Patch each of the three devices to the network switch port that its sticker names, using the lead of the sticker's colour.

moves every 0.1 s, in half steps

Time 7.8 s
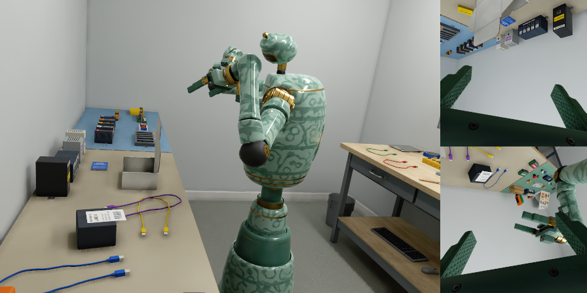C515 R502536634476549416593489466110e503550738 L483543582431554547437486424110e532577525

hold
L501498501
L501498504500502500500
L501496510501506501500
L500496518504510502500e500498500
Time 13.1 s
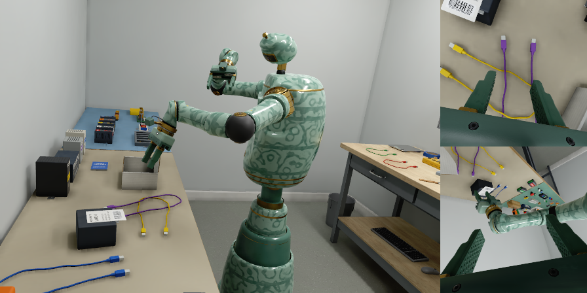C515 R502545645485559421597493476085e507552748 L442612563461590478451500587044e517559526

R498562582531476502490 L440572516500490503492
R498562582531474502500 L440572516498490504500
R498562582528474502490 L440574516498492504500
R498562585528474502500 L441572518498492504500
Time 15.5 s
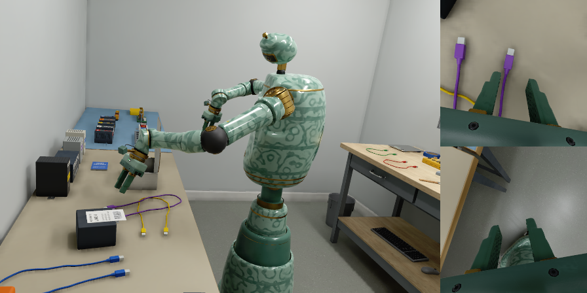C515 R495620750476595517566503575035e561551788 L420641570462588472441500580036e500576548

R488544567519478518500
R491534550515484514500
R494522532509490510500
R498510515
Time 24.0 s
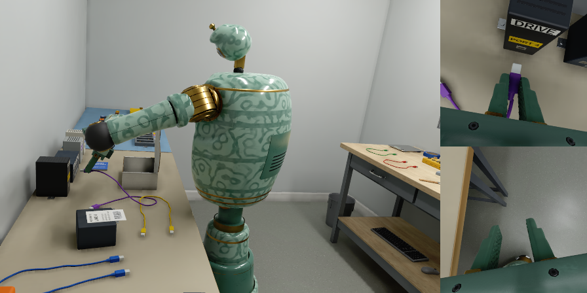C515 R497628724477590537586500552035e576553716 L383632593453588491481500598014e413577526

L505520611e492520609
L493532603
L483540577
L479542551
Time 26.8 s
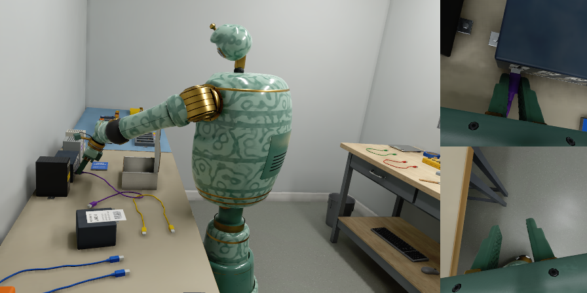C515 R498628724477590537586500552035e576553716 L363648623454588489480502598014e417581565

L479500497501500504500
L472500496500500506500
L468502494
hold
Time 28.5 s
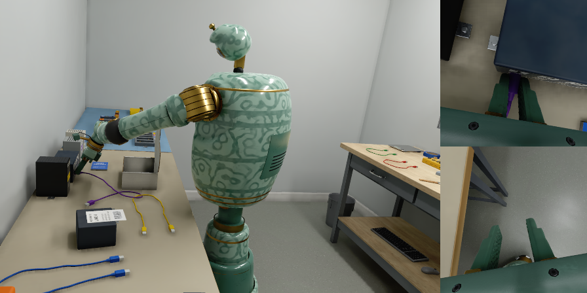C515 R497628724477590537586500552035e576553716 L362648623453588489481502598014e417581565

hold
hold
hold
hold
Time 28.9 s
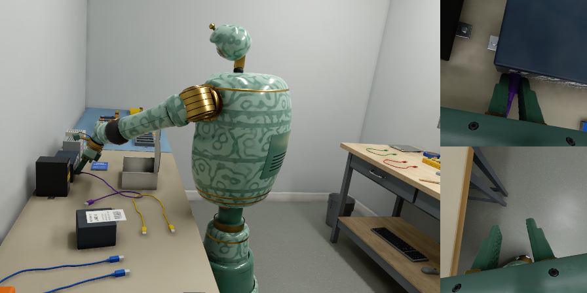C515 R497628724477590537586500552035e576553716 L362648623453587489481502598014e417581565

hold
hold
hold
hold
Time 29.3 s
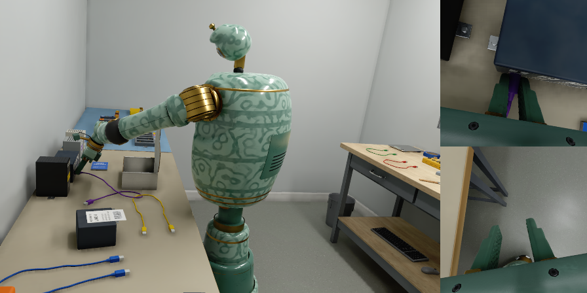C515 R497628724477590537586500552035e576553716 L362648623453587489481502598014e417581565

hold
hold
hold
hold
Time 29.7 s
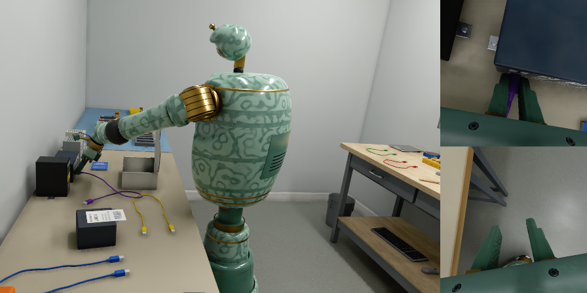C515 R497628724477590537586500552035e576553716 L362648623453587489481502598014e417581565

hold
hold
hold
hold
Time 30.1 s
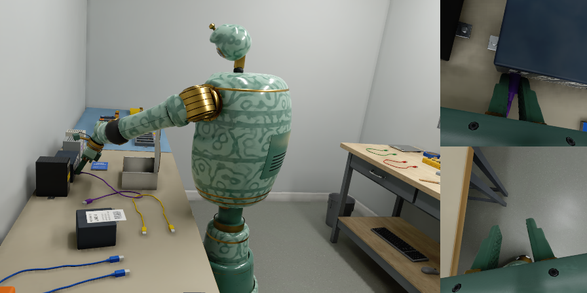C515 R497628724477590537586500552035e576553716 L362648623453587489481502598014e417581565

hold
hold
hold
hold
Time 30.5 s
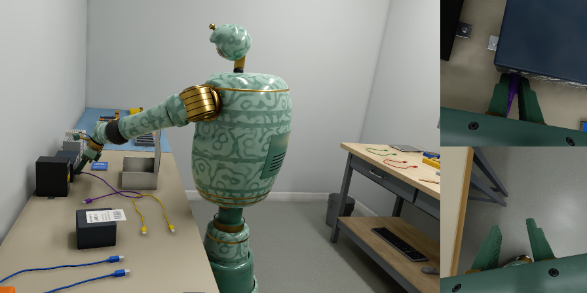C515 R497628724477590537586500552035e576553716 L362648623453587489481502598014e417581565

hold
hold
hold
hold
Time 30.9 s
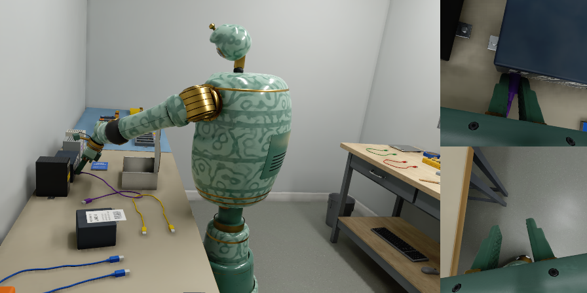C515 R497628724477590537586500552035e576553716 L362648623453587489481502598014e417581565

hold
hold
hold
hold
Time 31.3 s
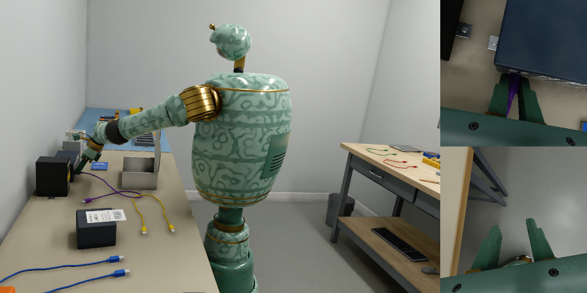C515 R497628724477590537586500552035e576553716 L362648623453587489481502598014e417581565

hold
hold
hold
hold
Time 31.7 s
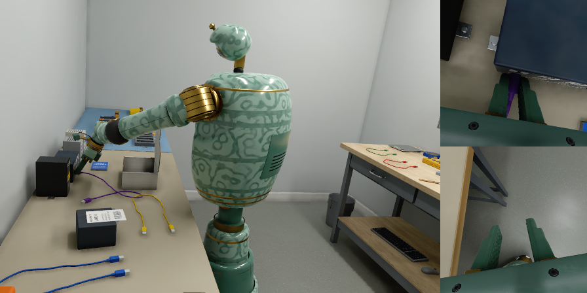C515 R497628724477590537586500552035e576553716 L362648623453587489481502598014e417581565

hold
hold
hold
hold
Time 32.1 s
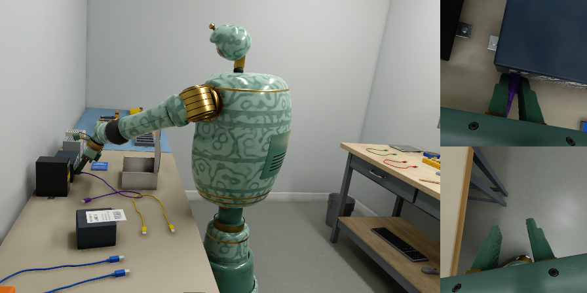C515 R497628724477590537586500552035e576553716 L362648623453587489481502598014e417581565

hold
hold
hold
hold
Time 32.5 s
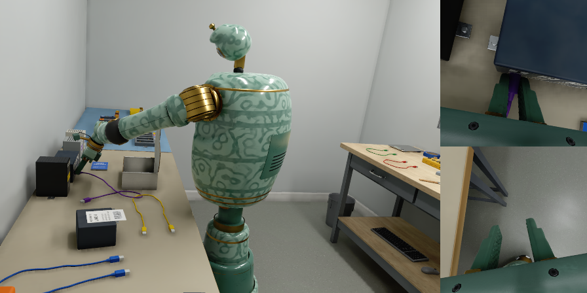C515 R497628724477590537586500552035e576553716 L362648623453587489481502598014e417581565

hold
hold
hold
hold
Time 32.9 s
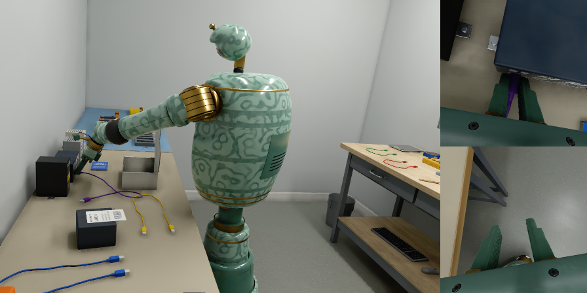C515 R497628724477590537586500552035e576553716 L362648623453587489481502598014e417581565

hold
hold
hold
hold
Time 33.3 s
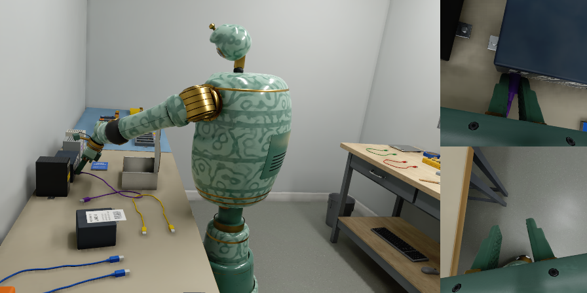C515 R497628724477590537586500552035e576553716 L362648623453587489481502598014e417581565

hold
hold
hold
hold
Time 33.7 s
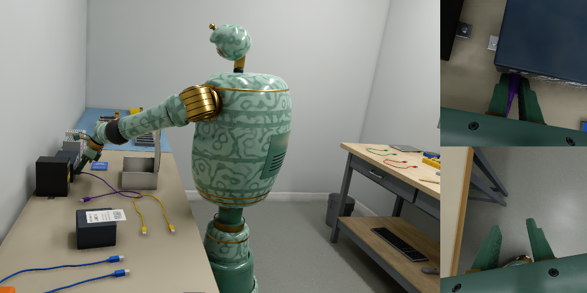C515 R497628724477590537586500552035e576553716 L362648623453587489481502598014e417581565

hold
hold
L504500502
L501500501501500499512
hold
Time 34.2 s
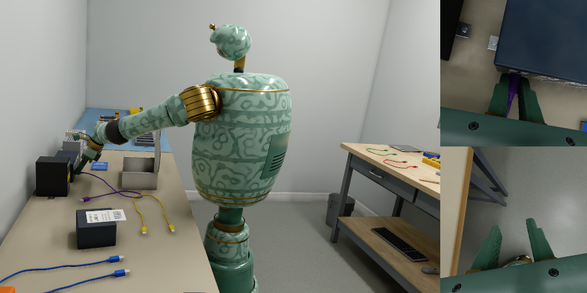C515 R498628724477590537586500552035e576553716 L362648623453588489481501598025e417581565

hold
hold
R499500499500498500500 L503494500
R492500497500492500500 L514474501e489488488
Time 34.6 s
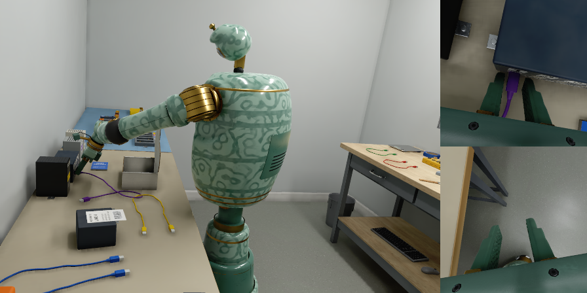C515 R497628724477590537585500553035e576553716 L363648623453588490481501598026e417581565

R485504495501482501500 L527450500500502500500
R476506492501474501500 L538434482499510499503
R472506490501468501500 L545432463499520499504
R468506488503466503500 L539448441499530499500
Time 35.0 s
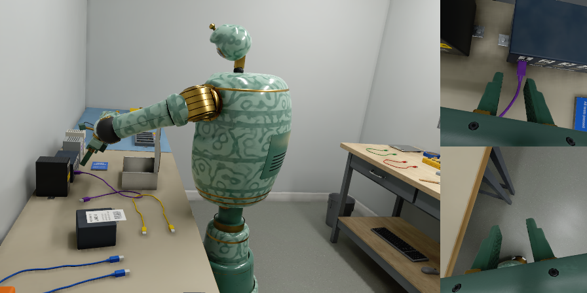C515 R492629723469589533573500568035e575553717 L370635619453588494491501600030e413578554

R468506488503466503500 L531468430499534499503
R469508490501468501500 L526476424500536497500
R471508488501468501500 L526480424500536497500
R471508488503468503500 L526480424499536499500
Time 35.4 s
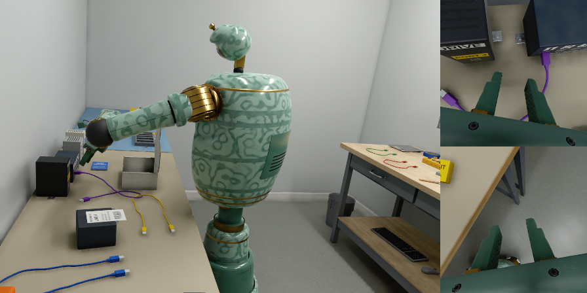C515 R485631721461589526555500583035e573554717 L375630604454589507516501599033e411575531

R471506488503468503500 L526480424499536499503
R478504490500474503500 L526480424499536499500
R483504493500480503500 L524480425501536499500
R492502497 L527482425500536497500
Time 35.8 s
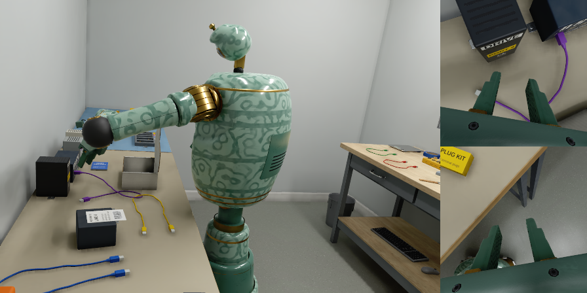C515 R481633719456588519540500592035e571555718 L380626588458589518541500591036e416569510

R499500499500496500500 L527480425499536499500
L527480425499536499500
R500498500 L526480424499536499500
L526482426499534499500
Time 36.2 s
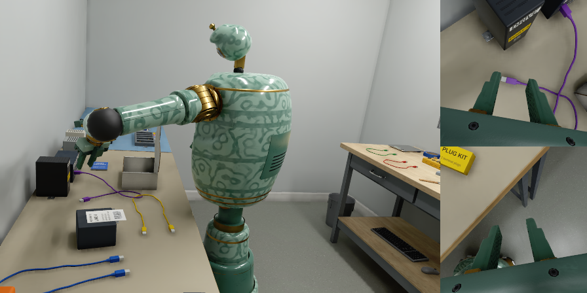C515 R481632719456588519539500592035e571555718 L385622572465590527563501578036e425559492

L524482433500532500500
L519486446500526500500
L514488461499520499500
L507494478
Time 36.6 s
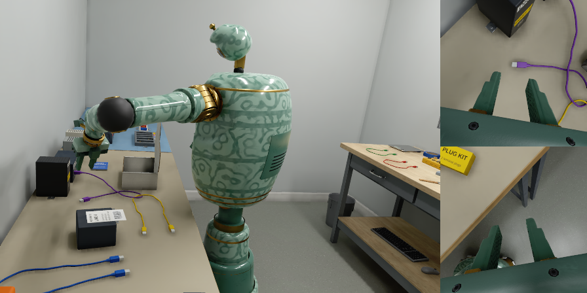C515 R481632719456588519539500592035e571555718 L389619562471590533575500566036e434549482

L502498493
hold
hold
hold
B500498504
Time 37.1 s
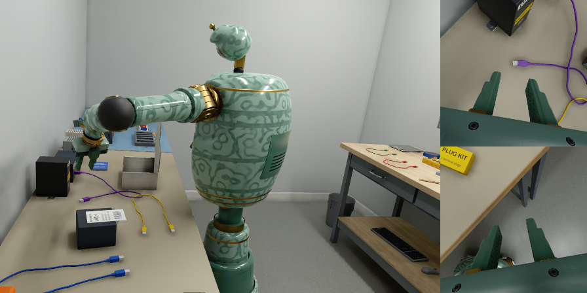C515 R481632719456588519539500592035e571555718 L389619562471590533575500566036e434548481

B501495511
B501491520
B502488528
B503484535
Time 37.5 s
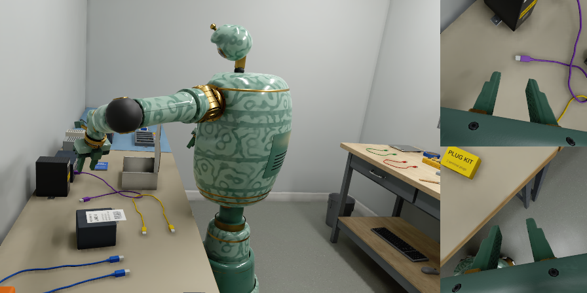C515 R477632719455588517536500593035e565555723 L391619559470590531573500569036e441548480

B504480543
B504477550
B504475557
B505472563
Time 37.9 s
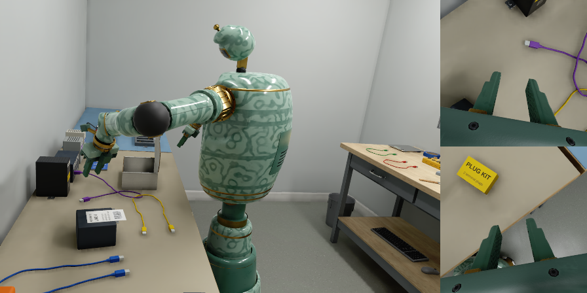C515 R461632720453588510521500598035e549555736 L400619548465590527561500579036e460548477

B506469568
B507467573
B507465577
B507464581
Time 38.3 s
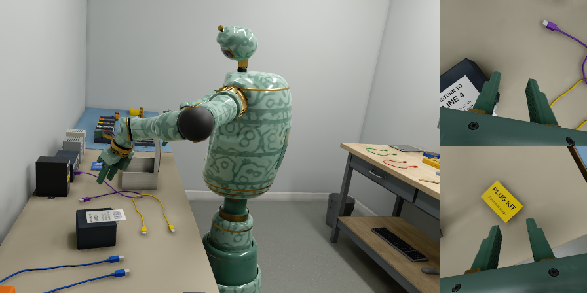C515 R439632716452588500500500600035e522555750 L416619536461590519544500590036e489548479

B508462584
B508462586
B508461587
B508461587
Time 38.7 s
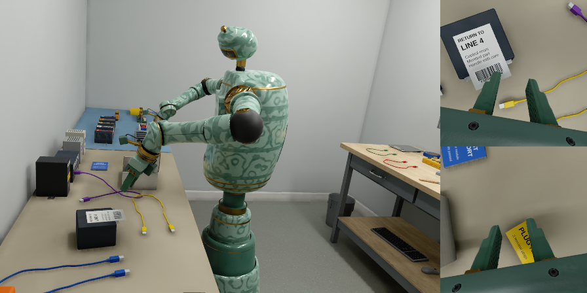C515 R415632706454588488476500597035e488555759 L437619525457590509520500598036e522548488

B508461586
B508462585
R500500500 B508463583
B508464581
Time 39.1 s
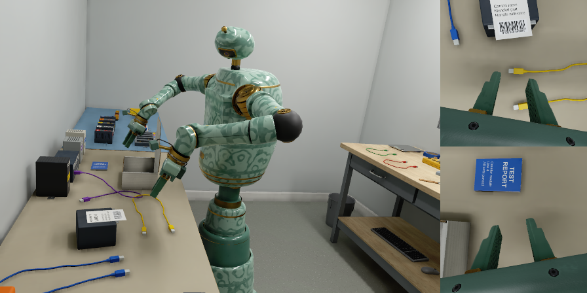C515 R395632691458588477453500588035e452555760 L460619521456590498496500600036e552548506

B507465577
B506467572
B506470567
B505473562
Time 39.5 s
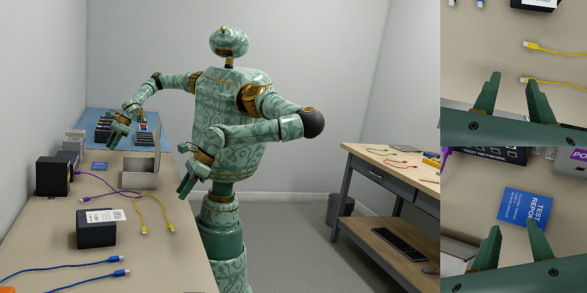C515 R380632674464588469435500576035e421555753 L480619521458590489475500597036e573548526

B505475556
B504478549
B503481541
B502484534
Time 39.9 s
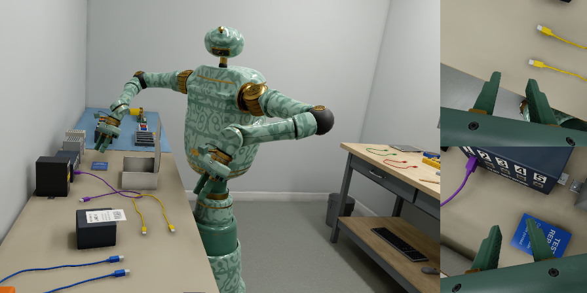C515 R373632660469588464425500566035e402555745 L494619524460590483461500592036e585548542

B502488526
B502492518
B501496510
hold
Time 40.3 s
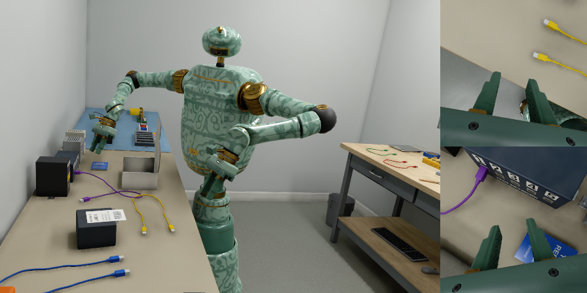C515 R370632654471588462421500561035e394555741 L499619526461590480455500590036e589548549

hold
hold
hold
hold
